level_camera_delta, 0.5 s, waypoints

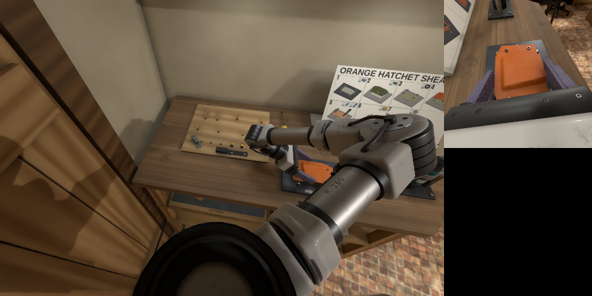R 303 595 366, 85 46 -26, -21 -16 -96, 89. Base. Camera 640, 0 79 61, 100 0 0

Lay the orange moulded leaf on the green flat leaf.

R500501500500499500515 B500500500
